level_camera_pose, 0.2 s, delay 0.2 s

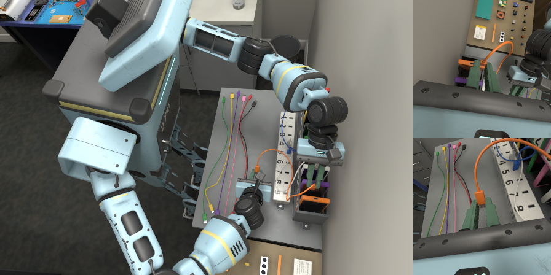R 29 933 351, 17 58 80, 98 -1 -21, 14. L 175 768 252, -13 79 -60, -98 1 21, 11. Base. Camera 1025, -14 87 48, 99 16 0
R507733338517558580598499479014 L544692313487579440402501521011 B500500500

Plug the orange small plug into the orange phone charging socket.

R508734341518550585598499480000 L548700311488577438402501520000
